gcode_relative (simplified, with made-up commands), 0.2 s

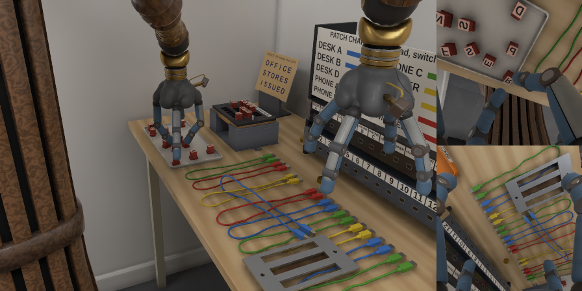R 359 -498 216, 0 0 -100, 0 100 0, 195, tips 0 -110 179, 109 0 179, 0 109 179, -109 0 179. L 372 56 83, 1 -1 -100, 76 -65 1, 21, tips 0 21 179, 145 0 159, 0 -21 178, -146 0 158. Camera -273 -792 550, 62 66 -42, 73 -69 0

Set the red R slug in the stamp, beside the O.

T1 G91 G1 X-0.2 Y-0.1 Z0.0
T2 G91 G1 X-14.5 Y1.2 Z-16.5 A-0.2 B0.4 C6.4 S22.1
